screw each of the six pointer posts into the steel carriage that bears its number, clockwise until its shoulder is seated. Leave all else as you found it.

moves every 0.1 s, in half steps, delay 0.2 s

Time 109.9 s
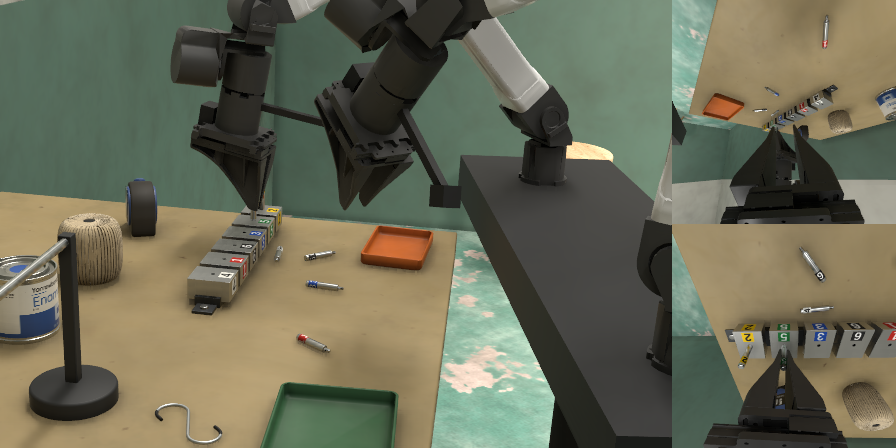C518 R478599571489599508452502413007 L508579510466580549418500443024

R504494502506628501500
R505494498504610500511
R500496504502530501500
R494496508499438502500
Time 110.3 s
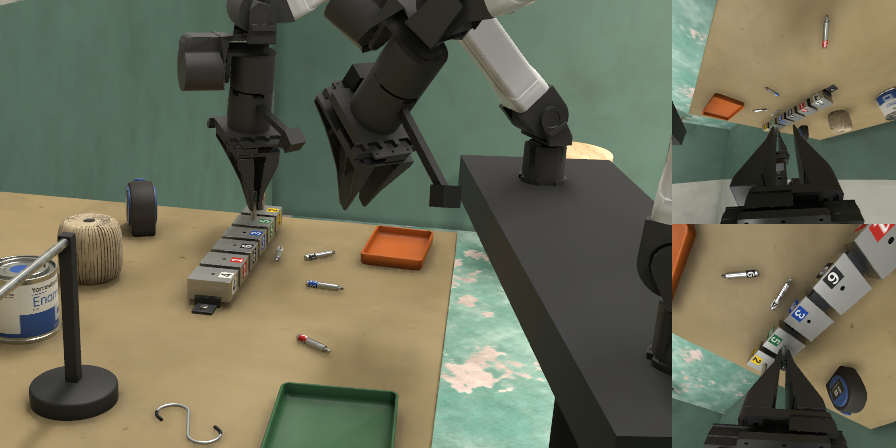C518 R479599570501599517402504481008 L508579510466580549418500443024

R496496498495386502500
R499494493495372502500
R498494495495372502500
R500496496495370502500
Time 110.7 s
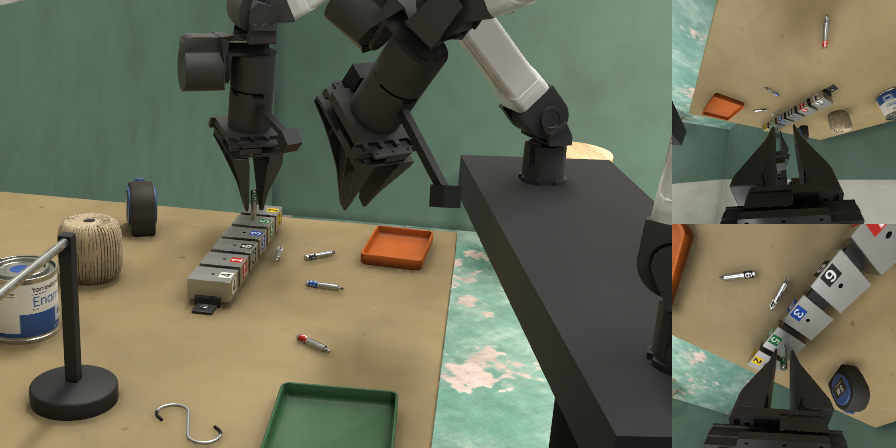C518 R478599570494599514417503444018 L508579510466580549418500443024

R498496495495372502500
R499498493493372501500
R502498494494370499500
R504498495494370499500
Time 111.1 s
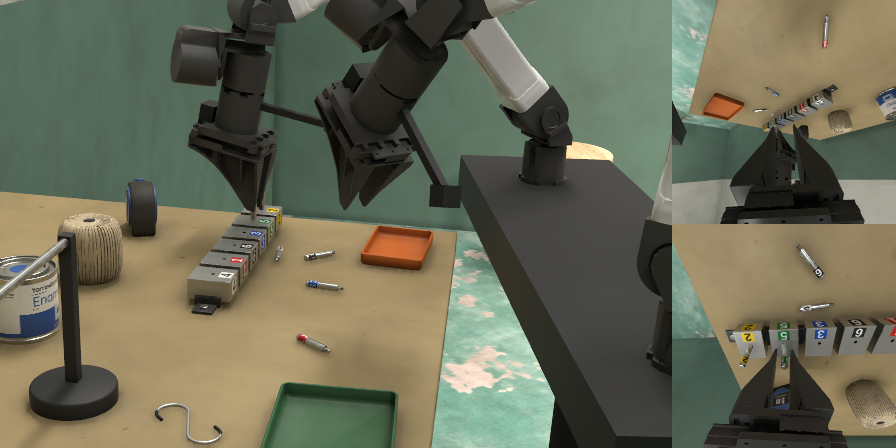C518 R478599570487599502490500401018 L508579510466580549418500443024

R502498494494372499500
R502498494494374499500
R502498496494372499500
R500498496493370501500
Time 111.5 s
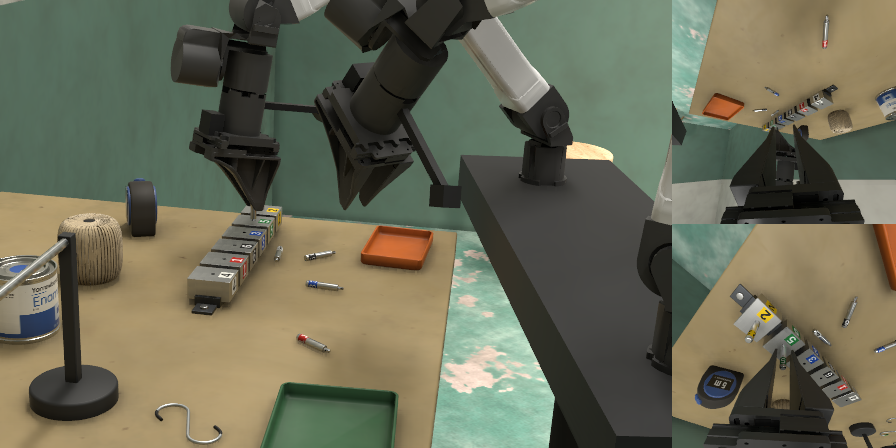C518 R479599570493599488570497429018 L508579510466580549418500443024

R500498496491372500500
R502496496492372499500
R504496502494374499500
R499496506496382500500
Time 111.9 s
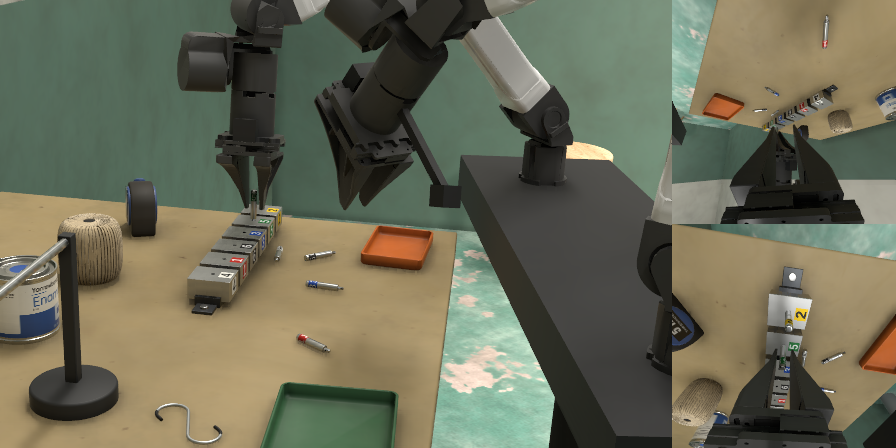C518 R479599571508598484598495519018 L508579510466580549418500443024

R499496502497424501500
R502494501498466499500
hold
hold
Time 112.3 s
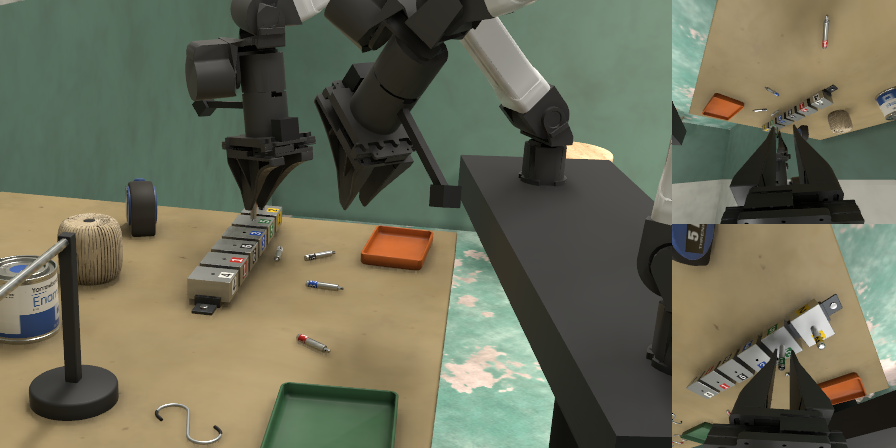C518 R479600571517598489573496568018 L508579510466580549418500443024

R497496492501548503482
R497496488503598503500
R496496500506624502500
R495496507506628502500
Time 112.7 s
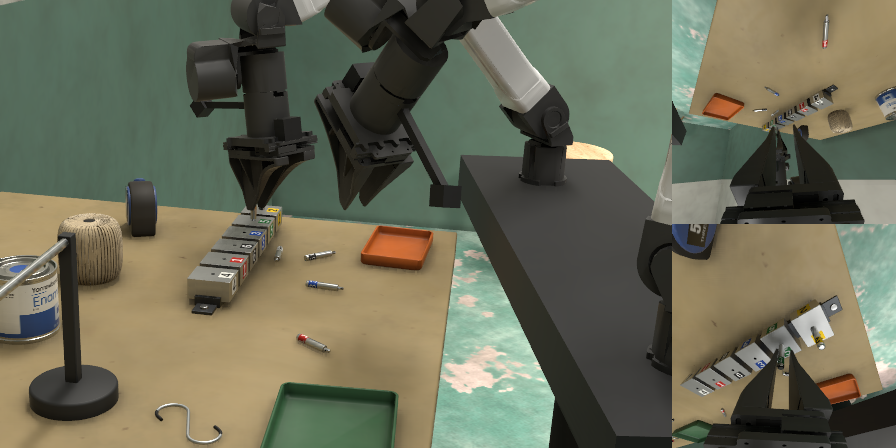C518 R479600570513598486585496553007 L508579510466580549418500443024

R497496503506628502500
R497496503506630502500
R497496503504628502500
R497494503504628502500
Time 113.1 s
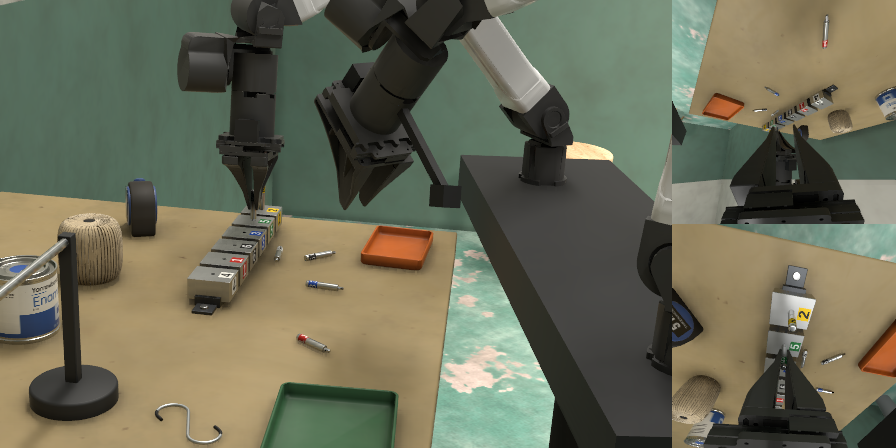C518 R478600571498599484595497468007 L508579510466580549418500443024

R497494503506630502500
R497494503506628502500
R500494504504626500500
R503494503504628500500
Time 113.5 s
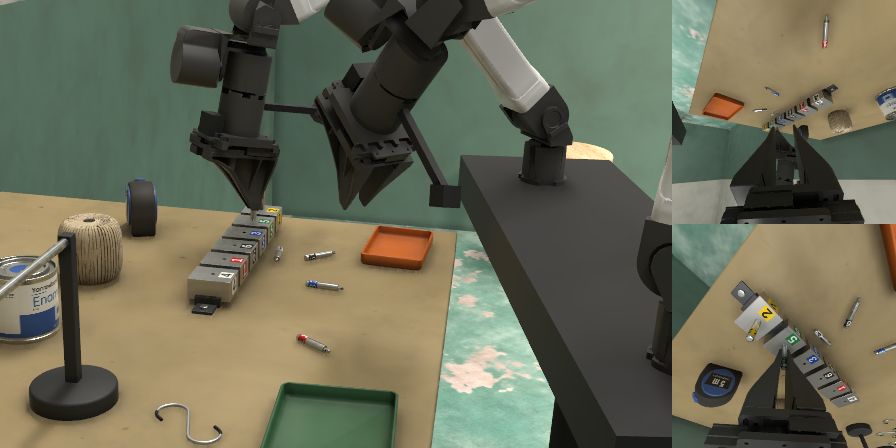C518 R478600571488599494536499407007 L508579510466580549418500443024

R505494504506628501500
R504494506507630499500
R504494506506628501500
R503494503506626501500
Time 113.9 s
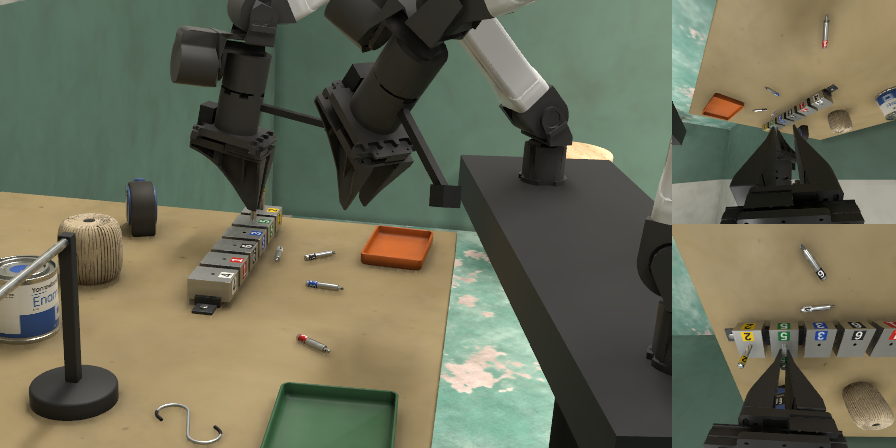C518 R478600571489599509451502413007 L508579510466580549418500443024

R505494498504624500500
R505494493504610500511
R499494502502528501500
R493492506497440501500
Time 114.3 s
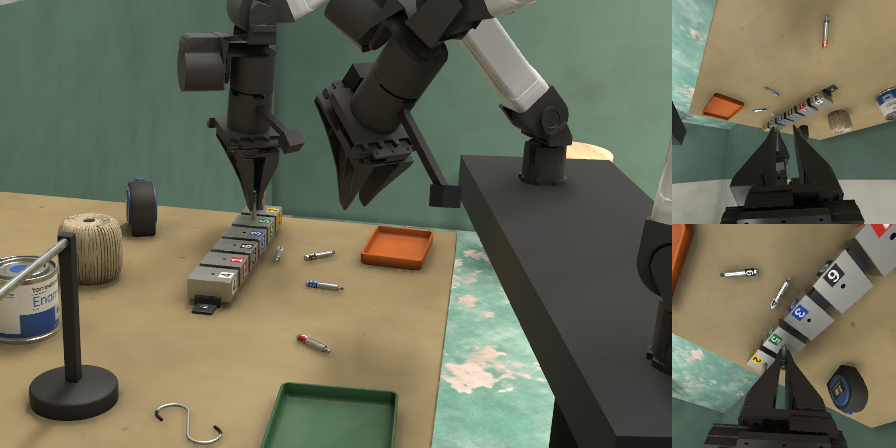C518 R479600571502598518401504488013 L508579510466580549418500443024

R493494495493386501500
R494494489492372503500
R494496493492372503500
R496496494495372502500
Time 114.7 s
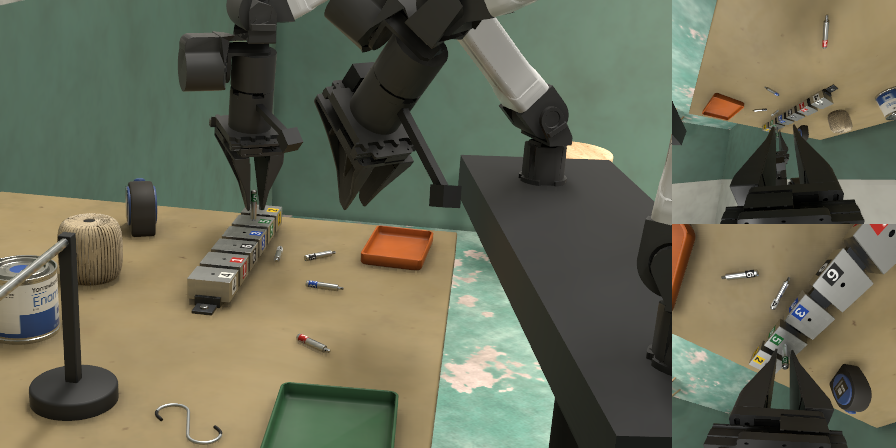C518 R479599570493599513424503435018 L508579510466580549418500443024

R498496495495370502500
R499496493495372502500
R499498493493370501500
R502498494494370499500
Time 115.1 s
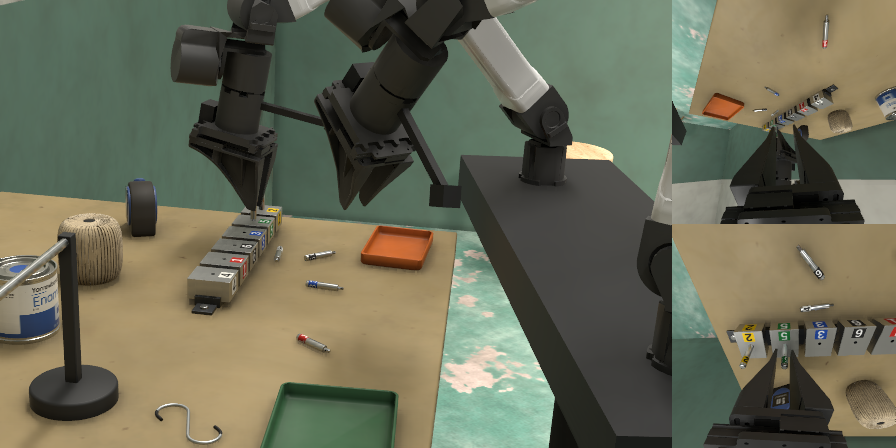C518 R479599570487599502490501401018 L508579510466580549418500443024

R503498497494370499500
R502498496494374499500
R502500496494372499500
R503498497492372499500
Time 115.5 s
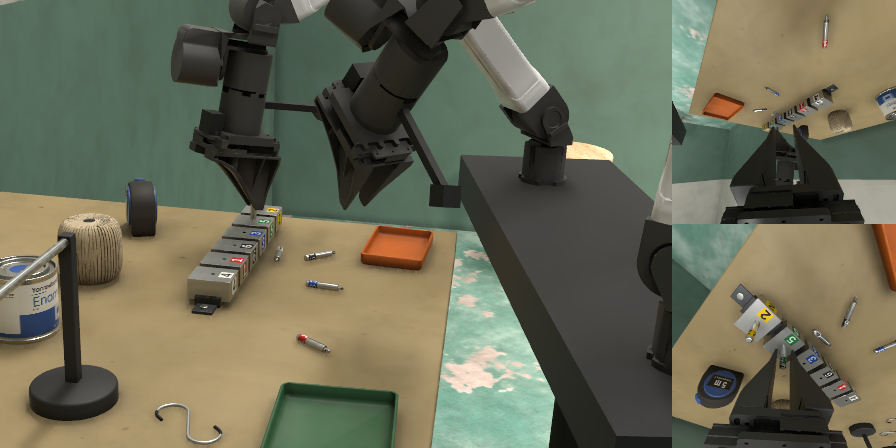C518 R479599570493599488571497429018 L508579510466580549418500443024

R502498494492372499500
R504498495492372499500
R500498500494374499500
R498498504496390500482
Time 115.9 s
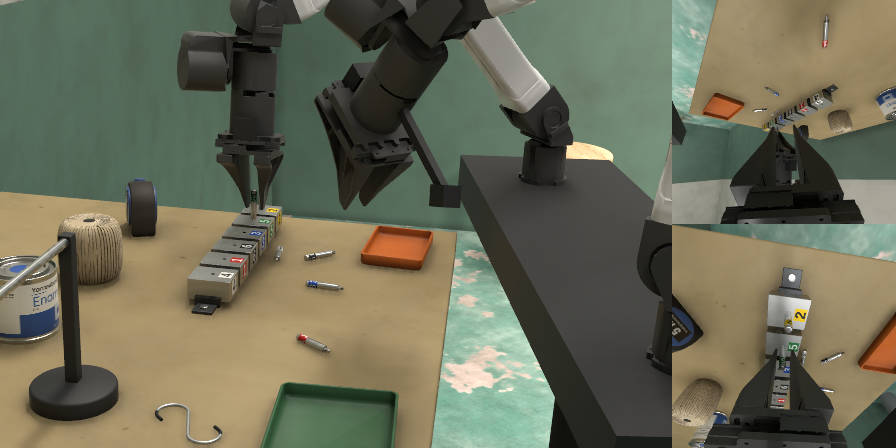C518 R479599571509598484598495519018 L508579510466580549418500443024

R498498495497470501500
R502498490500562500500
R501496498504614502500
R498496504506628502500
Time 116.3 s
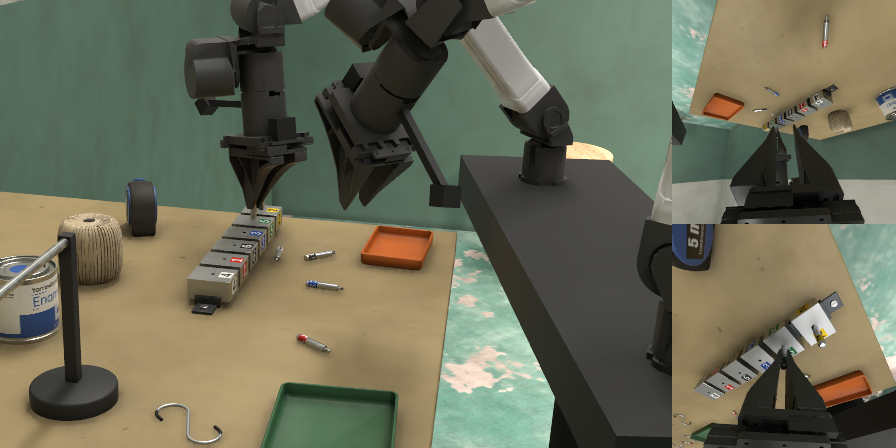C518 R479599570512598485590496543007 L508579510466580550418500443024

R497496503506628502500
R496496498504628502500
R496496500504628502500
R496496500504626502500
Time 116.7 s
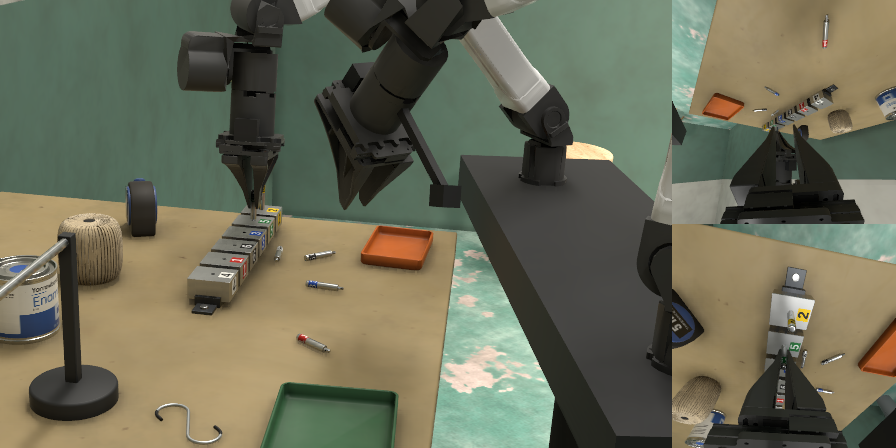C518 R478599571497599485590496457007 L508579510466580550418500443024

R496496500505628504500
R496496500505628504500
R498498504506628502500
R501498503506628501500
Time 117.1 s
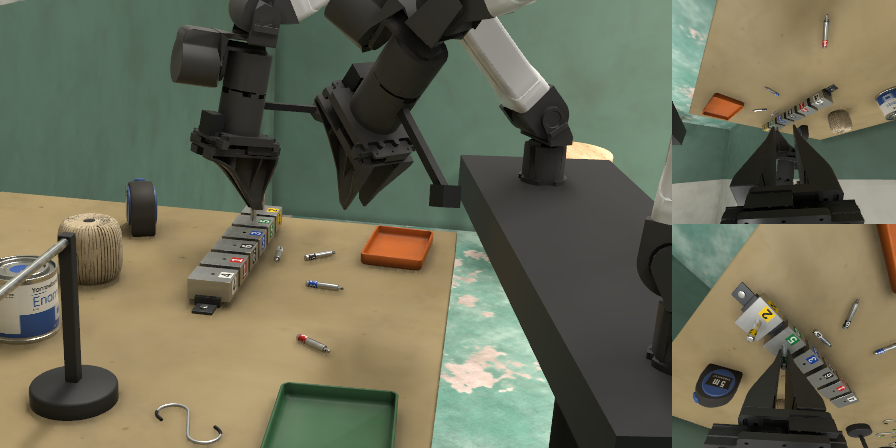C518 R478599571487599496526500403007 L508579510466580550418500443024

R500498504506628501500
R500498504506626501500
R502496505506628501500
R502498505508630501500
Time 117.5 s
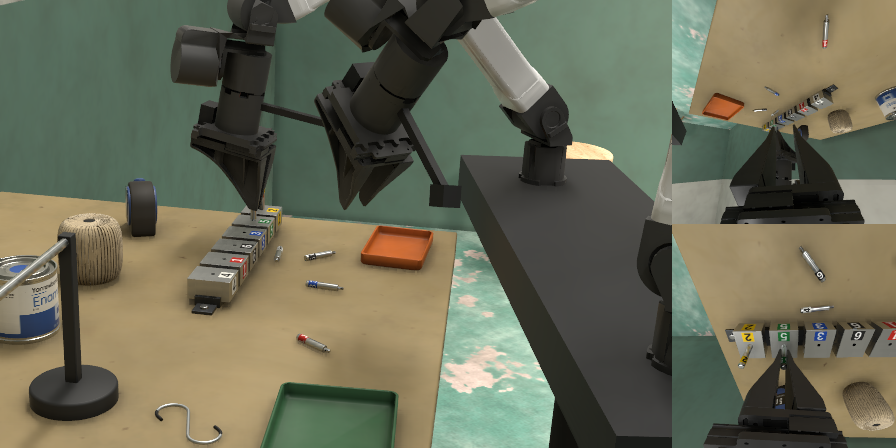C518 R478599571489599508452502413007 L508579510466580550418500443024

R504498500506628501500
R503498497504612500511
R498498504502528501500
R495498507499438502500
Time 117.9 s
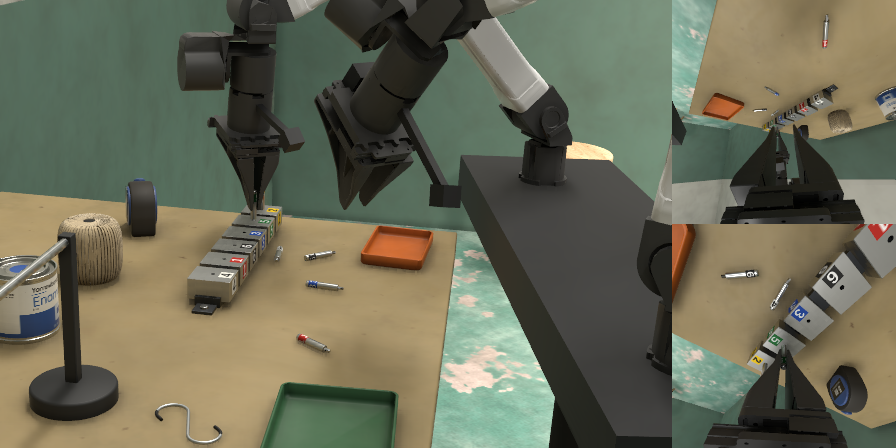C518 R479599570501599517402504481007 L508579510466580550418500443024

R497498497495384502500
R500498491493374501500
R501498494496374500500
R502498496496372500500
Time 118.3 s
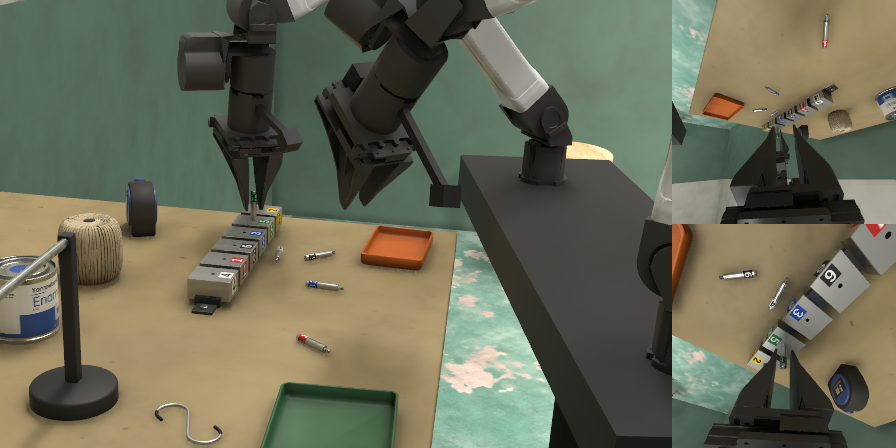C518 R478599570492599513424502435018 L508579510466580550418500443024

R500498496495370502500
R498498495493370501500
R502498494494372499500
R506498496494370498500
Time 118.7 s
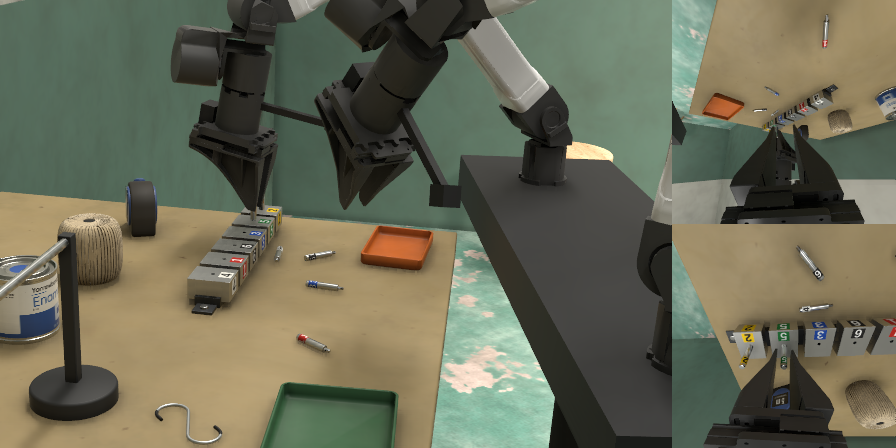C518 R478599570487599500501500400018 L508579510466580550418500443024

R502498496494370499500
R500498496493372501500
R500500496491372500500
R502500494492372499500
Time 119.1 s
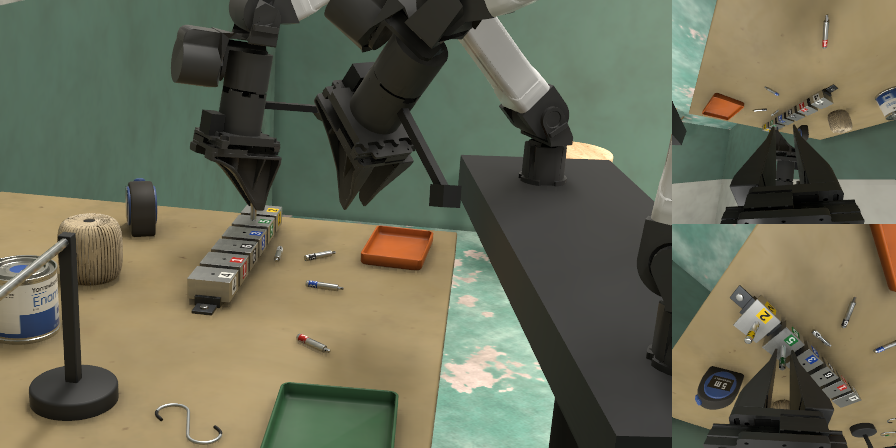C518 R479599570493599488570497429018 L508579510466580550418500443024

R506498496494370499500
R503498497494374499500
R501498503494372499500
R501498507494382498500
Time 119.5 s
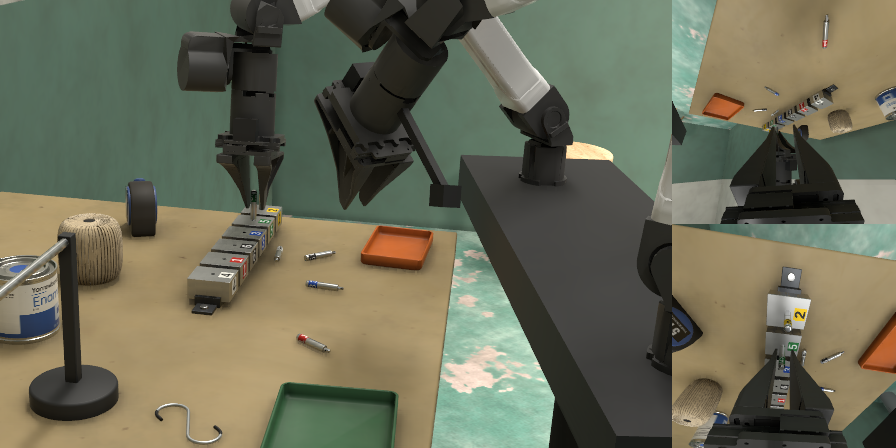C518 R479599571508598484598495519018 L508579510466580550418500443024

R501498503496422498500
R499498502498466499500
hold
hold
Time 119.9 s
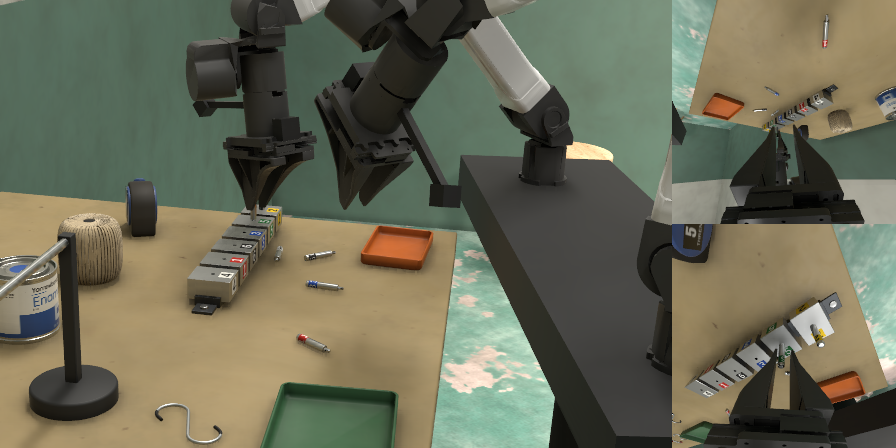C518 R480599571517598488573495569018 L508579510466580550418500443024

R493498501501550503482
R489498500503600503500
R494496504506626502500
R496496505508630501500
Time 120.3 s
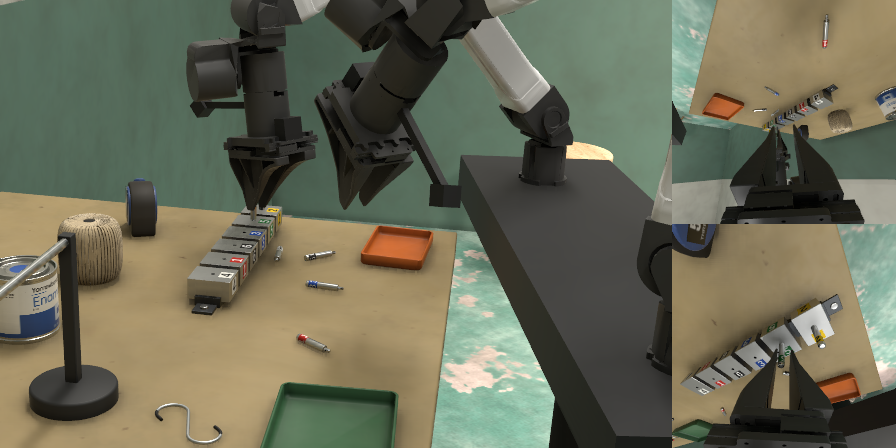C518 R479599571514598485585496553007 L508579510466580550418500443024

R496496505508630501500
R496496505506628502500
R496496505506630502500
R498496504506630501500
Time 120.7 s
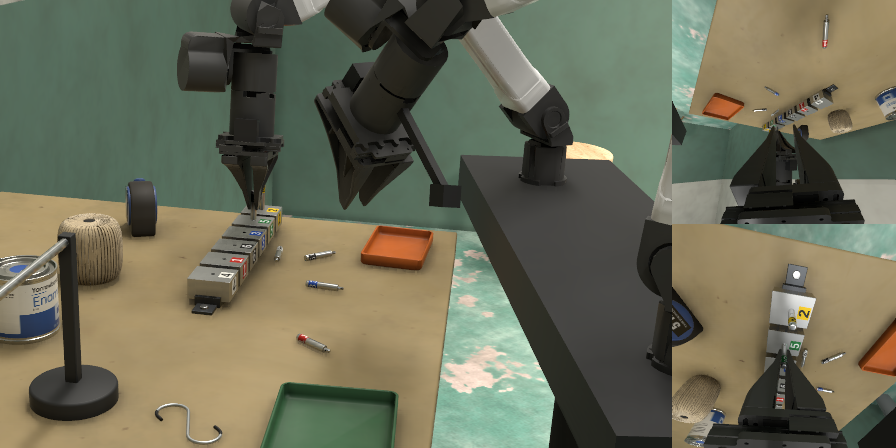C518 R478599571497599484591497459007 L508579510466580550418500443024

R498496504504628500500
R498496504504628500500
R502496505506626501500
R504496506507628499500
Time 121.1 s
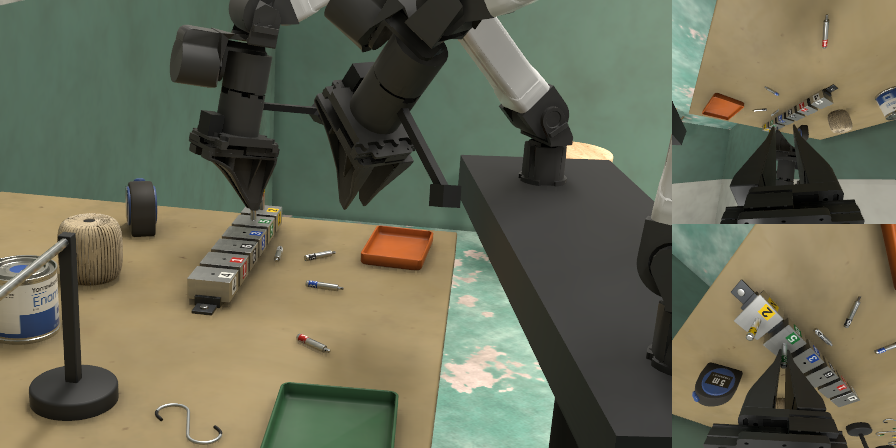C518 R478600571487599496526499403007 L508579510466580550418500443024

R505498504505628498500
R505498504505628498500
R505496504506628501500
R506496502506628501500
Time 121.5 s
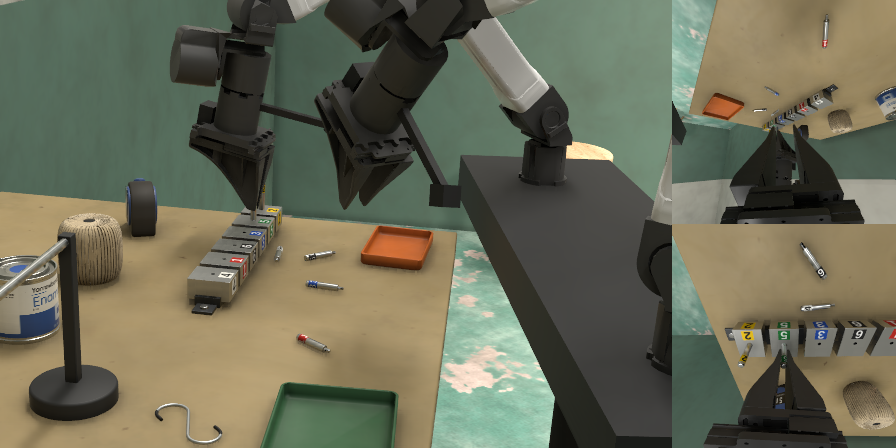C518 R478600571489599509451502413007 L508579510466580550418500443024

R506496496504626500500
R507496494503612499511
R500496500500528500500
R495496502497438501500
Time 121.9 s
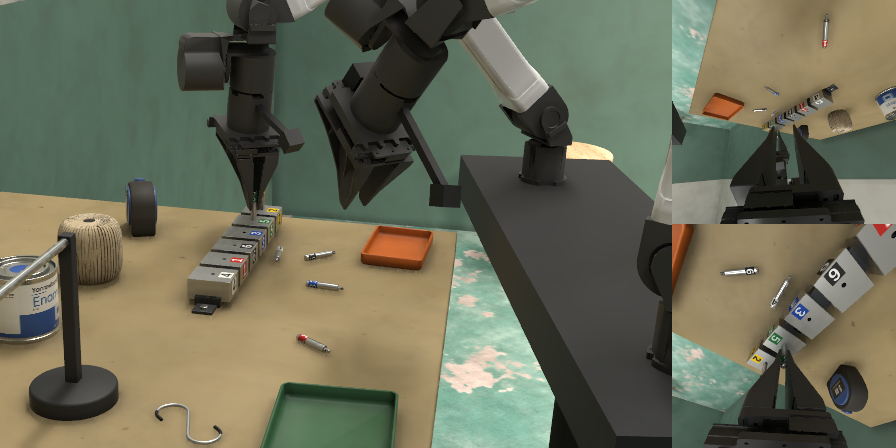C518 R479600571502598518401504489007 L508579510466580550418500443024

R496496494495384502500
R499494487493372501500
R500496491493372501500
R501496494493370501500
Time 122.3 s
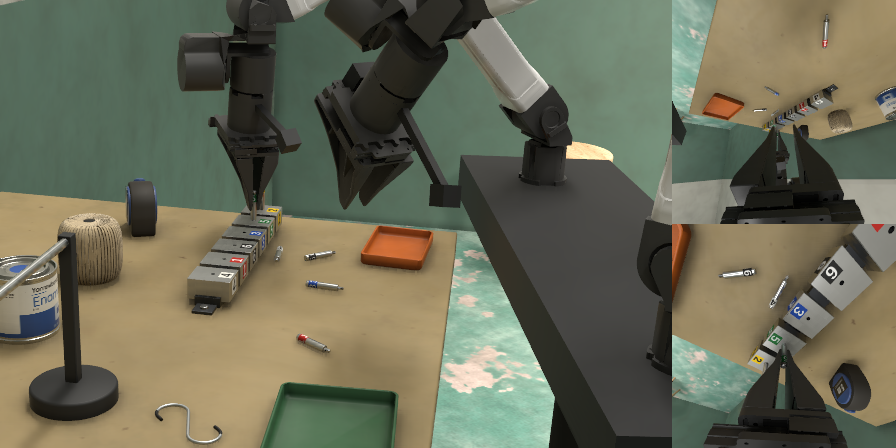C518 R478599571494599515417503444018 L508579510465580550418500443024

R498496495493368501500
R500498496496370500500
R503498497496372500500
R502498494494370499500
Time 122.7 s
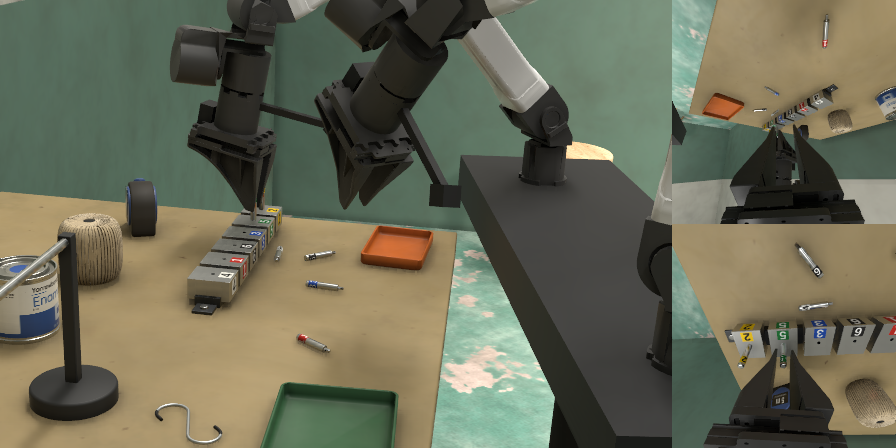C518 R478599570487599501490500400018 L508579510465580550418500443024

R501498494492370499500
R500498496494372499500
R500498496493372501500
R500500496491374500500
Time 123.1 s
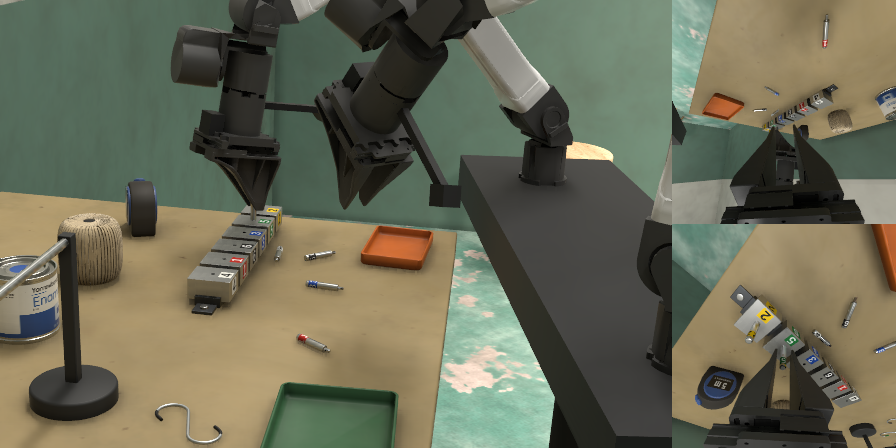C518 R479599570493599488571496429018 L508579510465580550418500443024

R502500494492372499500
R506498496494372498500
R504498502494374498500
R498500504494388499482
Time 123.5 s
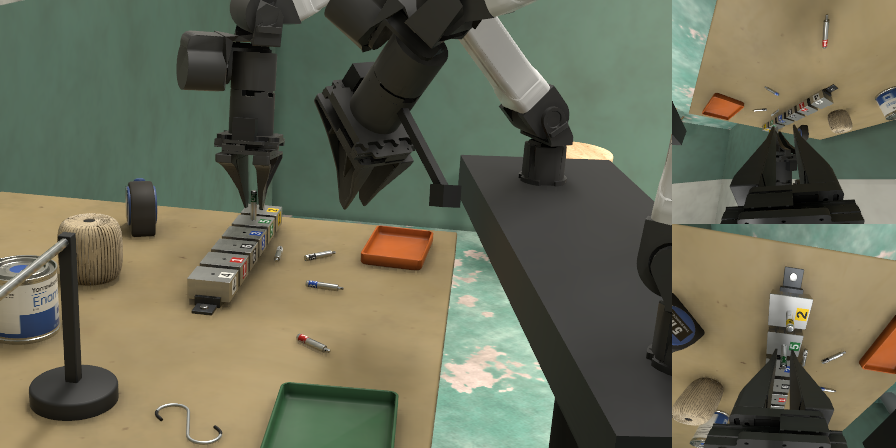C518 R479599571508598484598495519018 L508579510465580550418500443024

R497500492495472502500
R497500488501562503500
R496500498504614502500
R495498507506628502500
